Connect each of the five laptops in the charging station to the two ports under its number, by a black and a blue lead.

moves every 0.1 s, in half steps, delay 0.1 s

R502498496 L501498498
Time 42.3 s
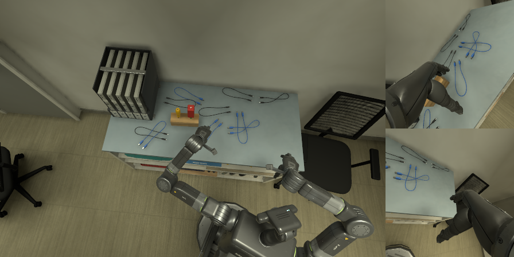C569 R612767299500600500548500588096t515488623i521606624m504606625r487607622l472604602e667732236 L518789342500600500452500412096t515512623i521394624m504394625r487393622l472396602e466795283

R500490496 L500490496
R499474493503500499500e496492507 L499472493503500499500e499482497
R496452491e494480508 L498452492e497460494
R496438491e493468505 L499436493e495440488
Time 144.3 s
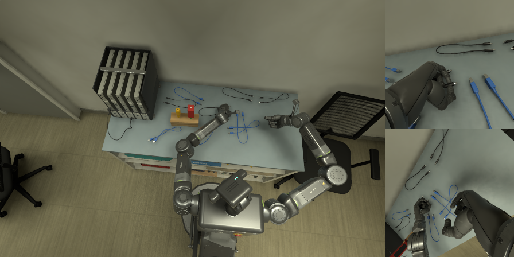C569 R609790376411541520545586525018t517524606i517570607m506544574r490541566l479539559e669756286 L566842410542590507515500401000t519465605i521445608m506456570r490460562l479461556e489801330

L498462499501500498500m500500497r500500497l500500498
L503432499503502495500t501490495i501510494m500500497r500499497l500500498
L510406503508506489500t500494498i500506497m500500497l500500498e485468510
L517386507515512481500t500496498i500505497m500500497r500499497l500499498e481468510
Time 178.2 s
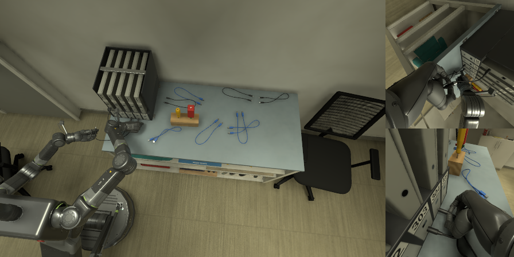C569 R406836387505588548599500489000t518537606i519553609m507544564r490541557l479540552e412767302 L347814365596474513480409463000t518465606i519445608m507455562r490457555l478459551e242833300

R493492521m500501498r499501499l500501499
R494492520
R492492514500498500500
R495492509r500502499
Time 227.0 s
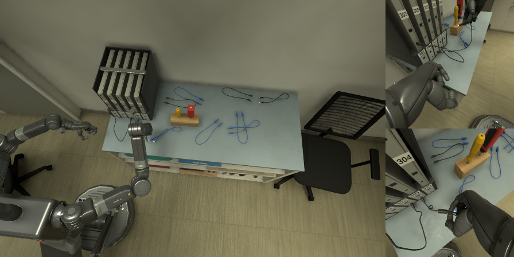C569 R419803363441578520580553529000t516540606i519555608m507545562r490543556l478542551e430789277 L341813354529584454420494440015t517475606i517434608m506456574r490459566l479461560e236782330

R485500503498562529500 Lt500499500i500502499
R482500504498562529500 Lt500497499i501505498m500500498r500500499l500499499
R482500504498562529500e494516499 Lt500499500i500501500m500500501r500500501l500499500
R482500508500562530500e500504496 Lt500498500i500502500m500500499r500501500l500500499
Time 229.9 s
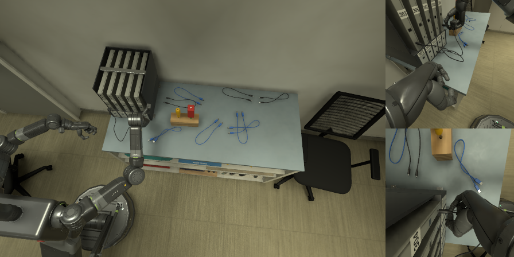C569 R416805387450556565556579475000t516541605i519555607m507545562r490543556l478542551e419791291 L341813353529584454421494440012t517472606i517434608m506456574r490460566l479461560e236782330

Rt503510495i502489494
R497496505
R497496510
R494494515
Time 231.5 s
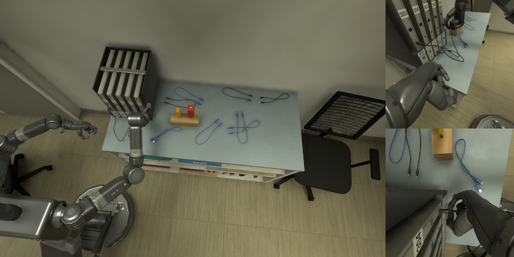C569 R416805388450557565556579474000t516543604i522553606m507545562r490543556l478542551e419791292 L341813354529584454421494439012t517472606i517434608m506456574r490460566l479461560e236782330

R497492501
R496494507
R492496514
R490498519
R488498523
R489498521
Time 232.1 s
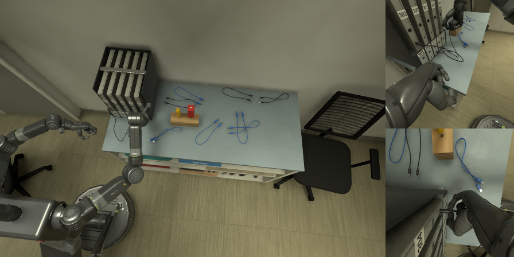C569 R415806390450557565555579474000t516544604i522553606m507545562r490543556l478542551e417791294 L341812353529584454421494440012t517472606i517434608m506456574r490460566l479461560e236782330

Rt503508496
R497494501i500491495
R500494491t503509495
R503496486
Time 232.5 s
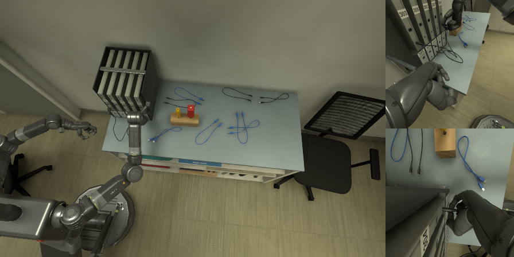C569 R414806390450556566556579475000t515543605i519552607m507545562r490543556l478542551e417791294 L341813354529584454421494439012t517472606i517434608m506456574r490460566l479461560e236782330

R501498485i502490494
R500498487
R499496493t504510494
hold
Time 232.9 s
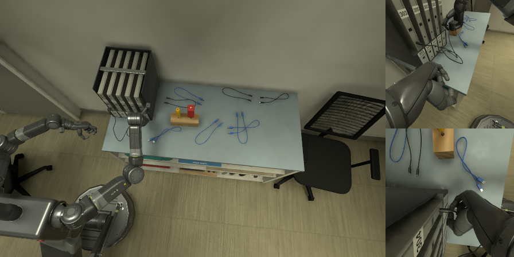C569 R415806389450556565556579475000t516543605i520552607m507545562r490543556l478542551e418792292 L341813354529584454421494439012t517472606i517434608m506456574r490460566l479461560e236782330

hold
Rt503507496i501493496
Rt502504498i500496498
hold
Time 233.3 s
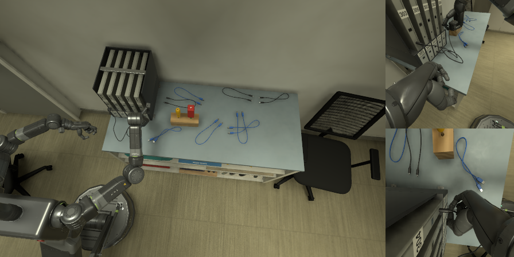C569 R415806389450556565556579475000t516543605i521552607m507545562r490543556l478542551e418791292 L341813354529584454421494439012t517472606i517434608m506456574r490460566l479461560e236782330

R497494496t502504498
hold
Rt503505498i501494497
Rt503507497i501493496
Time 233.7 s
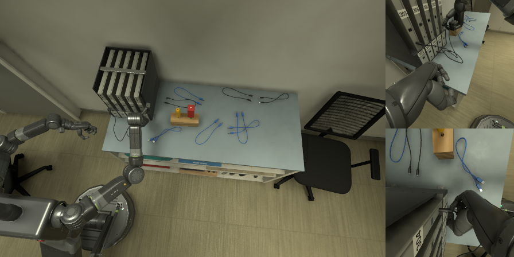C569 R415806389450556565556579475000t515543606i519552608m507545562r490543556l478542551e418791292 L341813354529584454421494440012t517472606i517434608m506456574r490460566l479461560e236782330

Rt503508496i501492495
Rt504509495i502491494
Rt503507496i501493495m500500501r500500501l500500501 L491488500503502499500
Rt502499499i500501498m500500504r500499504l501498502 L481474506509504500500
Rt502488501i499511500m500499509r500498509l501497504 L463448514519508503500
Rt502484502i499515500m500499507r500499506l501498507 L442426523529512504500
Ri499512501l500499506 L429408528536516505500e457442495
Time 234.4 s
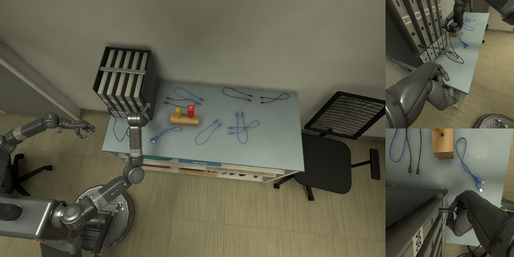C569 R415806389450556565556579475000t517537606i519558607m507544568r490541562l479539554e418791292 L336807356526588460419498442012t517472606i517434608m506456574r490460566l479461560e232778329

Rt500493500m499500506r500500502l500500504 L422402531540518506500e454440493
Rm499500506r500500502 L421398533540518506500e456442490
Rt500500499i499499500m499500506 L421400533540516506500
Rr500499501 L421396533540516506500
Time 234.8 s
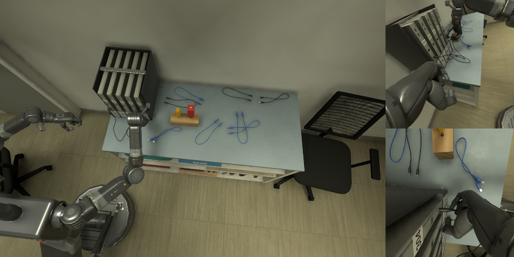C569 R415806389450556565556579475013t517527606i518567608m506543575r490541565l478539559e418792292 L320787364519597484412510454012t517472606i517434608m506456574r490460566l479461560e223767327

Ri500499500r500499501 L420398532542518507500
L420400532542518507500
L422402531540518506500
R496498500 L422402531540516506500e468460479
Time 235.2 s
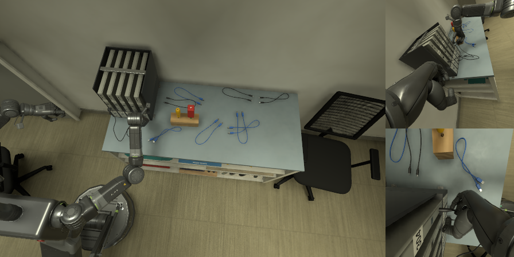C569 R415806389450556565556579475012t517528606i518566608m506543576r490540566l478539559e418792292 L305768371515598509407517468012t517472606i517434608m506456574r490460566l479461560e216759324

Rm501501501 L425406530538516505500
L434418526534514504500
R499498497m501501500 L448440520525510504500
R504492493m500501500 L468462513517506502500
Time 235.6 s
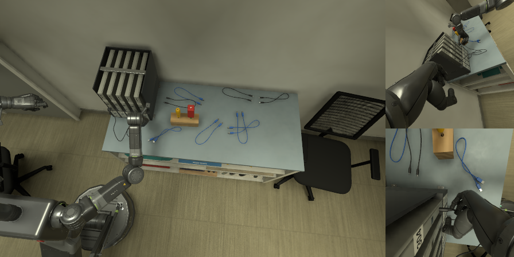C569 R415806389450557565556579475012t517528606i518566608m507543576r490540566l478539559e418791292 L292752377514595530404520481012t517472606i517434608m506456574r490460566l479461560e212753321

R512482482m500501499 L486482506
R520472463501498498500
R525466441503492495500
R519470417509480487500e554506429
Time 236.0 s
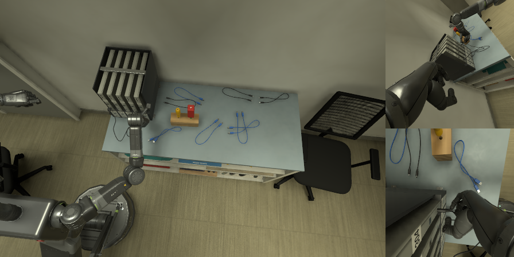C569 R417803385449557565557579475012t517528606i518566608m507544575r490540566l478539559e422791288 L291750379514593533404520483012t517472606i517434608m506456574r490460566l479461560e211753321

R506480399514464478500m499499500e564512398
R491486398519452469500
R483482414522446467500 L497496496
R478476436523442465500
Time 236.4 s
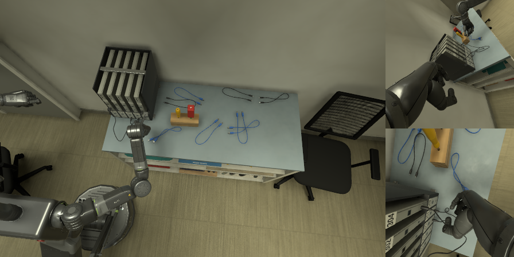C569 R418799366444559558571570498012t517528606i518566608m506543575r490540566l478539559e433792268 L291750378514593533404520483012t517472606i517434608m506456574r490460566l479461560e211753321

R474470459523442465500
R470464475522442464500
R470462484522444464500
R470460488523442465500
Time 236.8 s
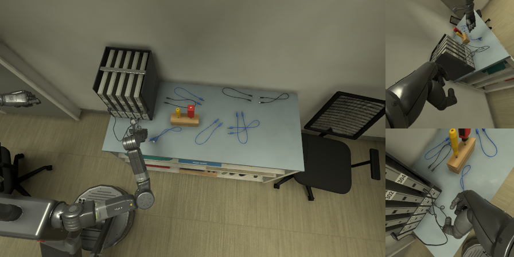C569 R412793358439566543579546540012t517528606i518566608m506543575r490540566l478539559e437790260 L291750378514594533404520483012t517472606i517434608m506456574r490460566l479461560e211753321

R470460488523442465500
R470460488523442465500
R470460488523444465500
R469460490524444463500
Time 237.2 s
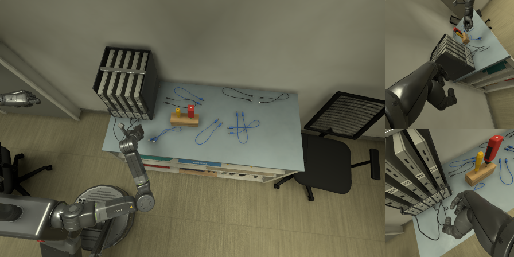C569 R407787356441575531565520573012t517528606i518566608m506543575r490540566l478539559e438788257 L291750378514593533404520483012t517472606i517434608m506456574r490460566l479461560e211753321

R467460489523444465500
R467460489523442465500
R468460488523442465500
R468462488524442463500
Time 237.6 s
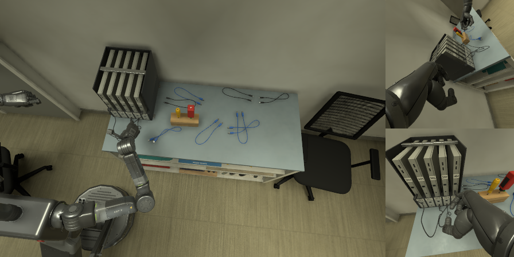C569 R402780354450584523535495594012t517528606i518566608m506543575r490540566l478539559e438787258 L291750378514593533404520483012t517472606i517434608m506456574r490460566l479461560e211753321

R466462487523444465500
R466462487523444465500
R466462487523444465500
R471466487521450468500
